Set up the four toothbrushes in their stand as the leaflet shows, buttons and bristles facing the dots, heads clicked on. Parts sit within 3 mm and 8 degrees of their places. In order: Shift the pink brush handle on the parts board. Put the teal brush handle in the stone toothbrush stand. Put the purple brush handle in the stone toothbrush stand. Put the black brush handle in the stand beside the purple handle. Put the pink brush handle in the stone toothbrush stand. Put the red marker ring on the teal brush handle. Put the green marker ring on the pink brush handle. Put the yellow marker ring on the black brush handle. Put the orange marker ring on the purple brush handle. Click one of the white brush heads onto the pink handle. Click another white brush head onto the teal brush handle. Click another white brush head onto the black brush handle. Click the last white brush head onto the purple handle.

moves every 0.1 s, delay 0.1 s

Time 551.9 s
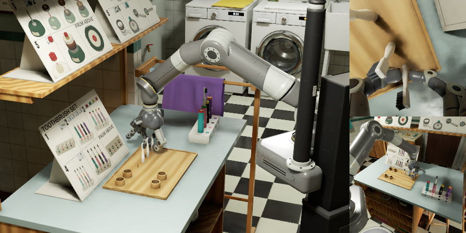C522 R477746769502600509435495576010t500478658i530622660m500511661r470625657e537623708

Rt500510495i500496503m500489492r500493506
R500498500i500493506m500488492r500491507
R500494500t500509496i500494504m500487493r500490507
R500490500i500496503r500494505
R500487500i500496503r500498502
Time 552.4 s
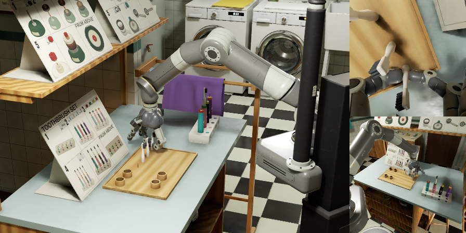C522 R477744769502600508435495576007t500481657i530611668m500511659r470608670e538622708

R502485502i500494504
R506486505i500497502r500499500
R514483510
R522477517i500499500r500501499
R528473521
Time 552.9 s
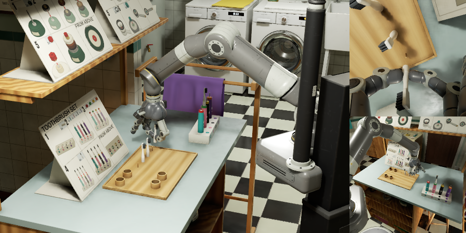C522 R483734774502600509435494576007t500481657i530607671m500511659r470603673e543615709

R531473522500499500500i500498501
R533475523i500495503e519481505
R535476523499498499500e519483505
R536476522499498499500
R536477522500498499500
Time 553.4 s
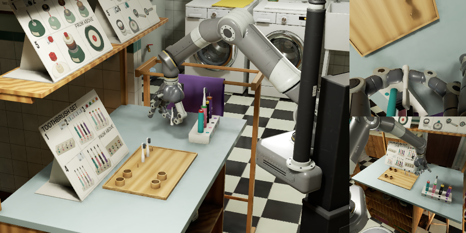C522 R501720786501600508433495574007t500481657i530601674m500511659r470603673e555604712

R537478522
R537479521500499500500
R537481521
R536482520500499499500
R530486516500499499500
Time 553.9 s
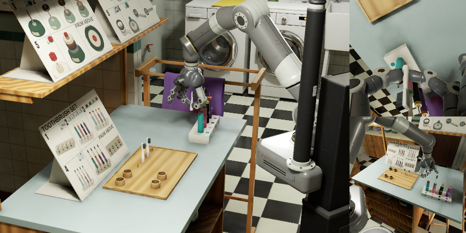C522 R522708797501600509431494572007t500481657i530601674m500511659r470603673e567596715

R520490511
R511495506
R505498503500499499500
hold
hold
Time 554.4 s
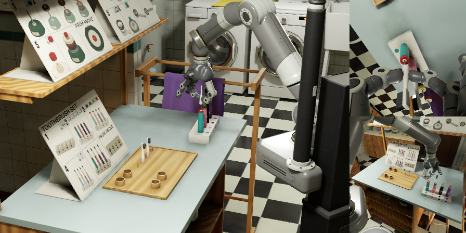C522 R528706801501600509430495571007t500481657i530601674m500511659r470603673e570594716

hold
R500502498500501500500
R500503497
R500504498499501499500
R500505500
R500507501500500500500
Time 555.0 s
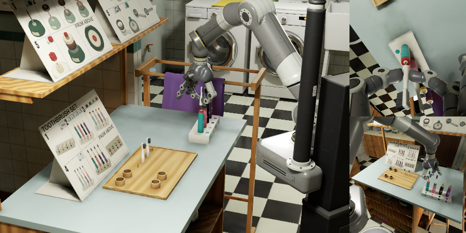C522 R528707800503600508431496572007t500481657i530601674m500511659r470603673e569595717

R500505500
R501505499
hold
hold
hold
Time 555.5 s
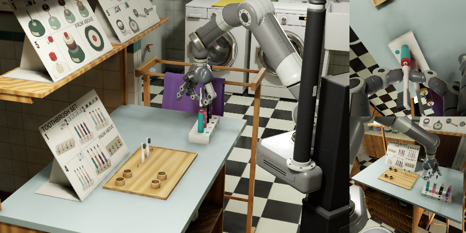C522 R528708800502600509431495572007t500481657i530601674m500511659r470603673e569595717

hold
R500501500
R501498500
R500495500
R500493500
R500495500
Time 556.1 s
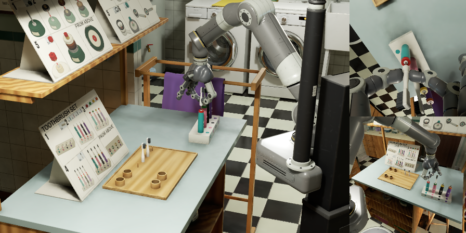C522 R528706800502600508431495572007t500481657i530601674m500511659r470603673e570594716

hold
hold
R500503500
R501506501500499500500
R501508501
R500507500
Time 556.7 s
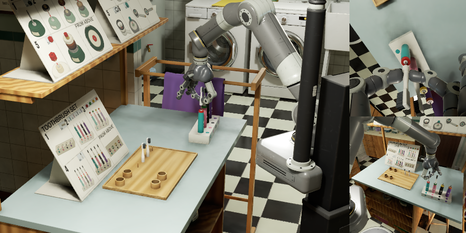C522 R528708800502600508430496571007t500481657i530601674m500511659r470603673e569595717

R500504500
hold
hold
R500505500
R500510500
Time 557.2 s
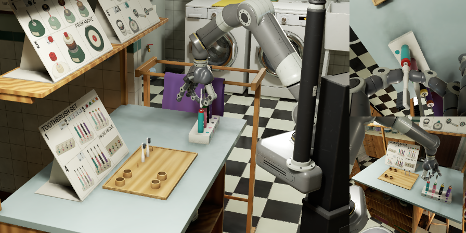C522 R528710800502600508430495571007t500481657i530601674m500511659r470603673e569595717

R500512500
R500512500
R500511500
R500512500
R500510500
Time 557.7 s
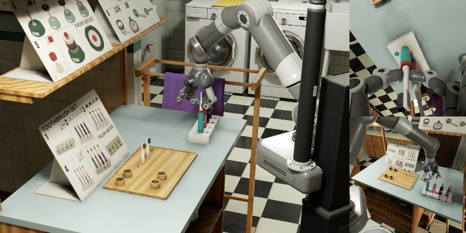C522 R528713801502600509430495571007t500481656i530601674m500511659r470603673e567596719

hold
R500505500
R500502500
R500498500
R500495500
